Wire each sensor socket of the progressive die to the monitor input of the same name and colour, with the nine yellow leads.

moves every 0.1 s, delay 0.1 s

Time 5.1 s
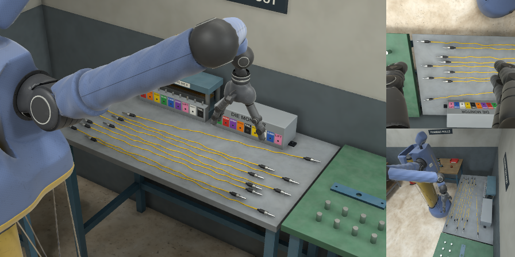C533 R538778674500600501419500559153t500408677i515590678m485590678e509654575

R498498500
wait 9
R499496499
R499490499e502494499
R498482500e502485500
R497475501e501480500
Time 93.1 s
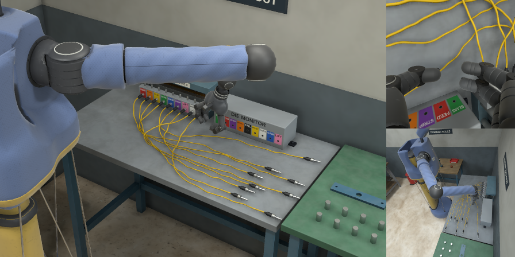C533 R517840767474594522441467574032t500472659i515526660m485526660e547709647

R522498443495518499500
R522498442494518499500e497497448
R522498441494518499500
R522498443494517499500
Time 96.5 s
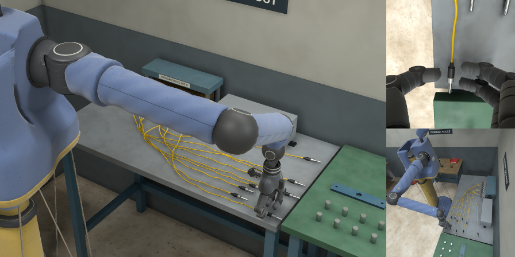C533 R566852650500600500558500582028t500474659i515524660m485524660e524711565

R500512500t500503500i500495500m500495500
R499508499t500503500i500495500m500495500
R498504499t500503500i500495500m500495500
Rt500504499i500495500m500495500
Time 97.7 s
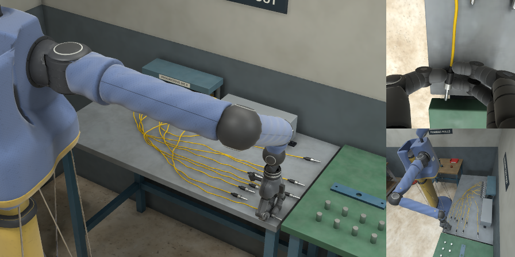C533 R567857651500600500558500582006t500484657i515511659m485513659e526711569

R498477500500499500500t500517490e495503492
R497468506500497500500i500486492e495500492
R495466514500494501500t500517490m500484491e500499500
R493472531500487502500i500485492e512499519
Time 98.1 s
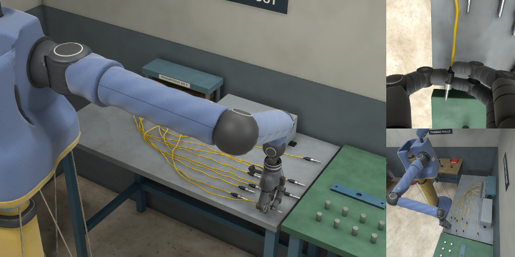C533 R566847652500600500555500583005t500485657i515511659m485512660e523711565

R491480548499480502500e521498535
R489490557499475502500
R488497561499473502500
R487499561499473502500
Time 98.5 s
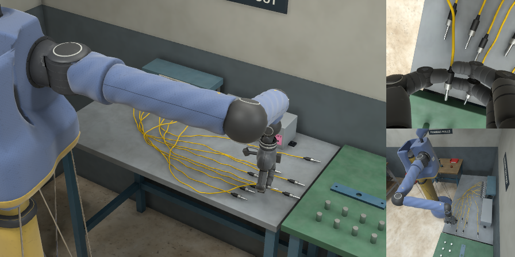C533 R563841673498600499526502596004t500485657i515511660m485512660e531711577

R486498562500473502500
R486498560501473502500
R487498561501473502500
R487498561500473501500e515496564
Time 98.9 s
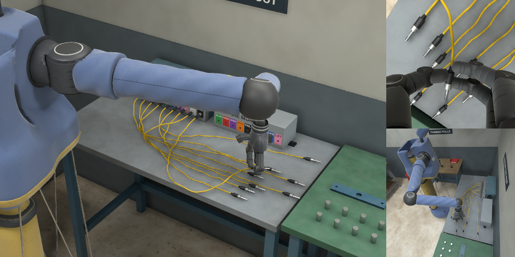C533 R557841700496600497484502599004t500485657i515511660m485512660e541709602

R487499562500473501500e512495568
R487498562500473502500e507497566
R487500560500473502500e504499566
R487504561501473501500e502501568
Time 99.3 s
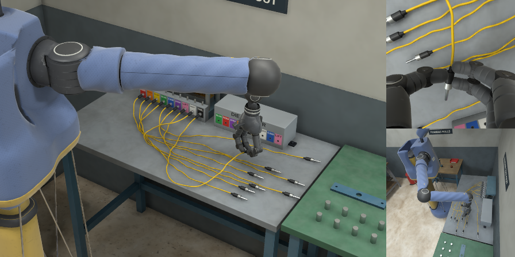C533 R552841728495600494445502584004t500485657i515511660m485512660e546708631

R487508560501474501500e498504568
R488512555500476501500e494507566
R490514547501479501500e493507557
R492510531501486501500
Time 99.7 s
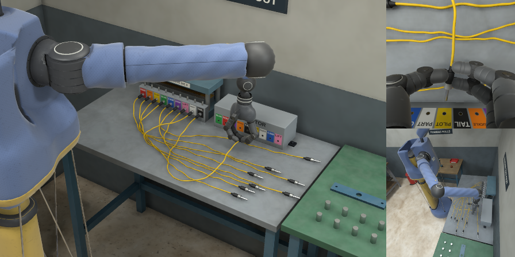C533 R547846753495600492418500557004t500485657i515511660m485512660e545708661

R496503514501493500500
R498499503
hold
hold
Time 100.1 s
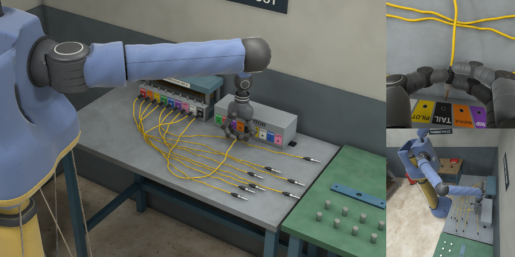C533 R546848759495600492412500548004t500485657i515511660m485512660e544709671

hold
R501500503503499498500
R504500505505499497500
R505499505
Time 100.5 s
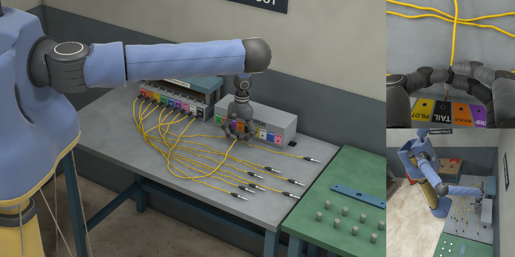C533 R547849760497600495412500548004t500485657i515511659m485512660e544709670

R505498506502500499500
R504498507
R503498508
R504498509
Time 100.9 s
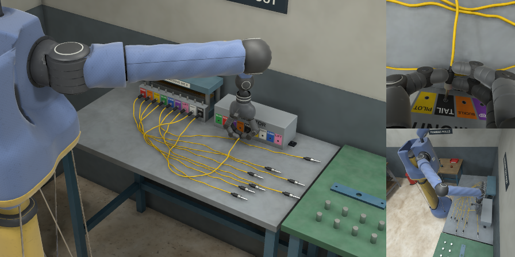C533 R549849764498600497412500548004t500485657i515511659m485512660e544710670

R506498510
R507498511
R508497514500500499500
R509497516
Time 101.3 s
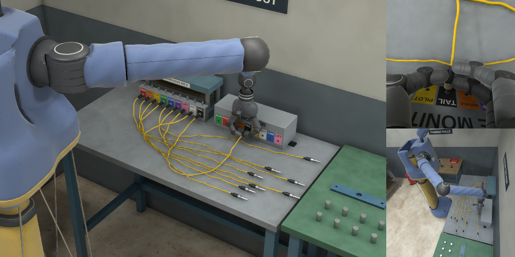C533 R552849767498600497412500548004t500485657i515511660m485513660e543710674

R510497517
R507498513
hold
hold
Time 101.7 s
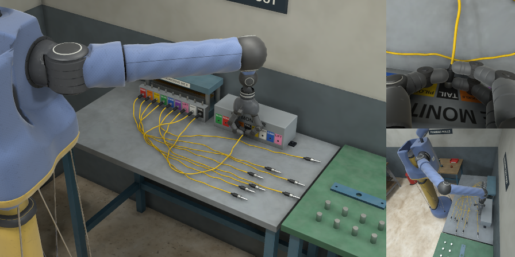C533 R554849770499600497412500547004t500485657i515511659m485513660e542711678

R506498510t500518489m500483490
R504498508t500514491i500488493m500486492
R502498505t500503498i500499498m500498497e499499507
R501498503t500491501i500511501m500510499e499498506
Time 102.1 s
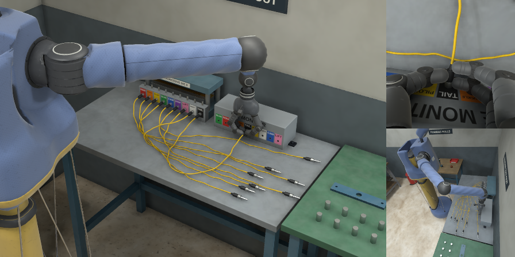C533 R554849770499600498412501547005t500485657i515511659m485513660e542711677

R499498502t500487502i500515502m500513500
R498497501499500501500t500486503i500515502m500514501
R497495500t500492501i500508501m500512501
R497490500t500496500i500502500m500508500
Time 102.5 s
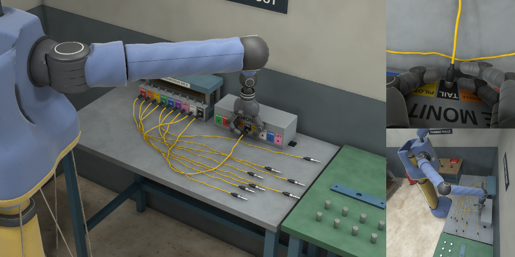C533 R554849770499600499412500547031t500472659i515526660m485525660e543710676

R497486499
R496486496
R496488492499502500500t500501500m500499500
R495488481499508500500t500502500m500496500
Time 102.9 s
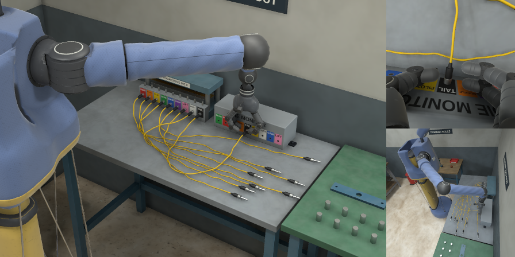C533 R553844768499600498412500548037t500470659i515527660m485531660e543708674

R492488468499515500500
R491490453500523499500m500497500e508499454
R490492444500529499500t500501500m500498500e507501445
R490495439500531500500e505504440
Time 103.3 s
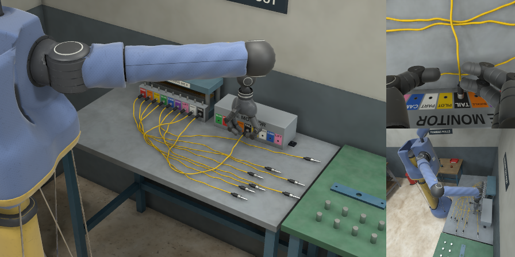C533 R550841753499600498428501570033t500472659i515527660m485527660e546707660

R489498439500532500500e502506440
R489499439500532500500e499505440
R490498439500532500500
R489498439499532500500
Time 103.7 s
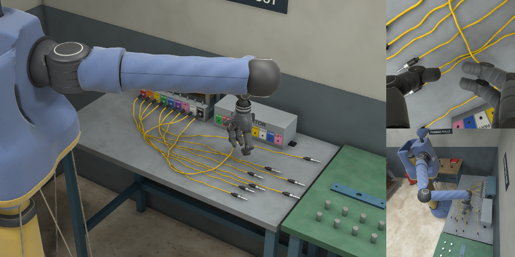C533 R546840723499600500475500597032t500472659i515527660m485526660e546708625

R489499438499532500500
R490498440500532499500
R490501439500532499500
R490507441500531500500
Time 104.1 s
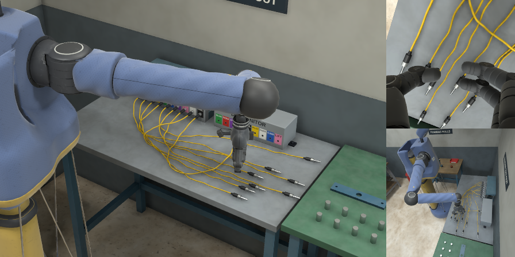C533 R542840699500600500518500598032t500472659i515527660m485526660e541710604

R490514446500529500500
R493520460499521500500
R495522476500513500500
R497517489500506500500
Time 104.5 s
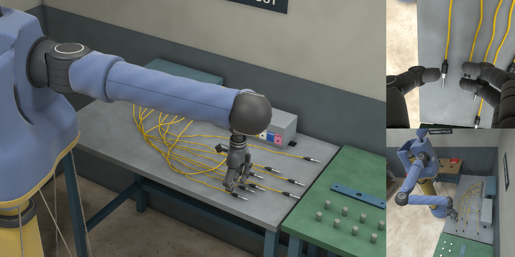C533 R539848679500600500553500585032t500472659i515527660m485526660e534710585

R498509496
hold
hold
hold
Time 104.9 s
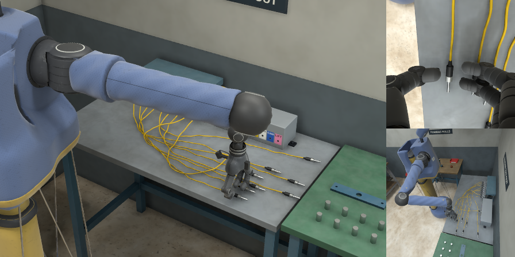C533 R539852677500600500556500583032t500472659i515527660m485526660e534710584

R497502498500500499500t500504500i500495500m500495501
R496506497
R497508498t500504500i500495500m500495500
R498508499t500503500i500495500m500496500
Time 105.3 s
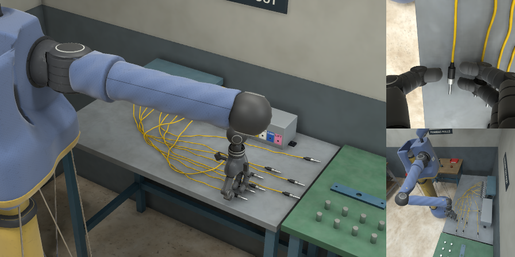C533 R538854676500600500556500583025t500476659i515523660m485522661e534710584

R497506497t500503500
R497503496t500500499i500499500m500499500
R497500496t500502498i500497498m500497498
R498499498t500505497i500494497m500494497
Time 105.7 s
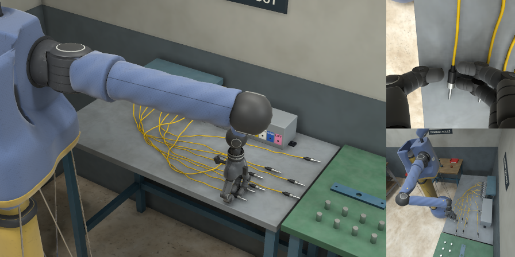C533 R537857676500600500556500583019t500478658i515519660m485519660e535710585

Rt500507497i500493497m500493497
Ri500496499
Rt500498502i500504502m500504502
Rt500499501i500501501m500501501
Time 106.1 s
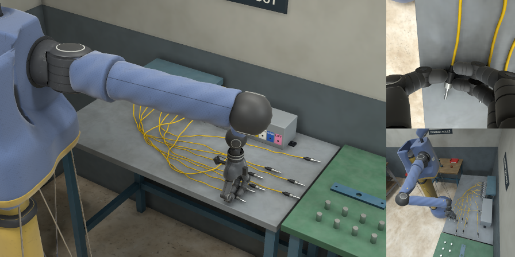C533 R537857675500600500556500583008t500483656i515513658m485514658e535710585

R499500499t500507497i500494498m500494498
R499501499t500515492i500487494m500487494
Rt500516491i500486493m500486493
Rt500515492i500487494m500486494
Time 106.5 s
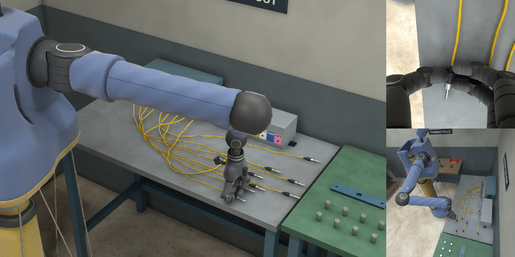C533 R537857675500600500556500583005t500485656i515512658m485513658e535710585

Rt500516491i500487494
Ri500487494m500486494
Rt500517490i500486493m500485493
hold
R498494500
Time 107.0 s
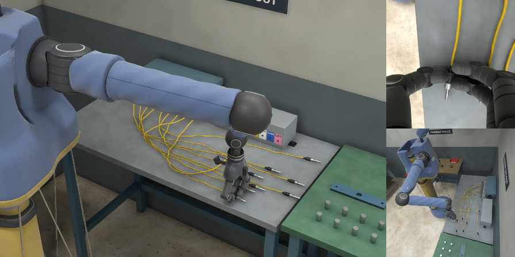C533 R537857675500600500556500583004t500485657i515511658m485512659e535710585

R498484500e495501491
R499474502500499500500e494501487
R500467508501496500500
R503469520503489501500t500518489i500485492m500484492
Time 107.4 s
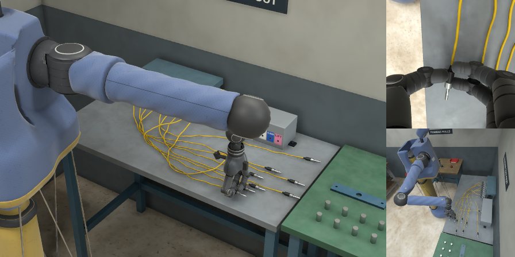C533 R537849676501600501554499584004t500485657i515511659m485512659e533711581

R507476536506479503500
R511485550508470504500
R513494557509466504500
R512499559509465503500
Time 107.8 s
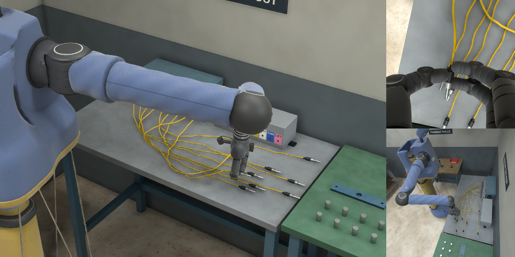C533 R541841694494599509522492597004t500485658i515511659m485512660e535710586

R513498560510465503500
R513498560511464504500e516499551
R513498560511464504500e515496558
R513501560510465503500
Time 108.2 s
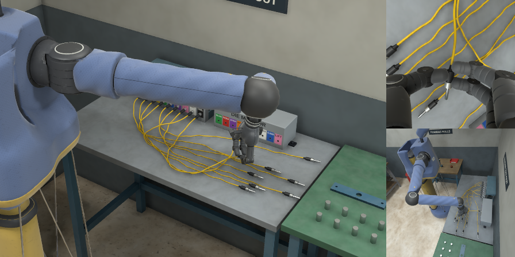C533 R547841720481597517470478593004t500485658i515511659m485512660e542710606

R513506559510465503500
R512510556510467503500
R511513552509469503500e501506575
R508511541507475502500
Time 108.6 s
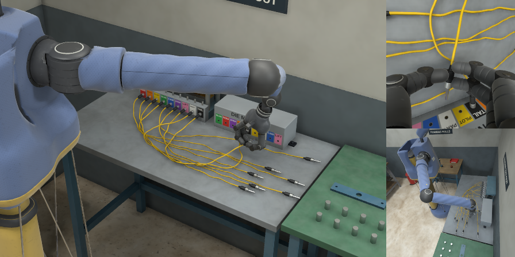C533 R553845746466593517430464562004t500485658i515511659m485512660e547711636

R505505526505485500500
R501502510503493499500
hold
R499498499
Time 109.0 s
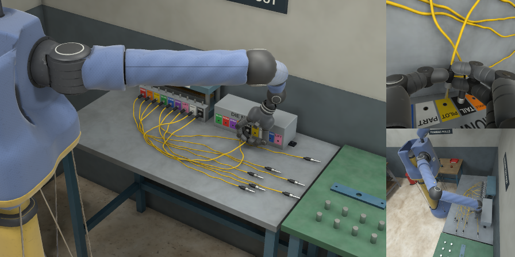C533 R555848756462591515419459543004t500485658i515511659m485512660e546712655

hold
hold
hold
hold
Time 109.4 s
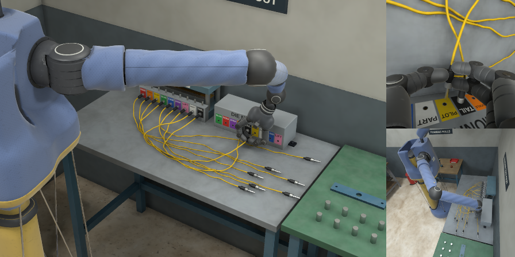C533 R555848756462591515419460543004t500485658i515511659m485512660e546712655

R499498498
hold
hold
hold
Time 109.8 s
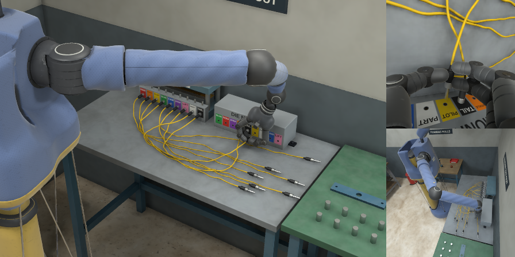C533 R555848756462591515419460543004t500485658i515511659m485512660e546712655

R500499503
R502498505501500499500
R504498507
R504498507
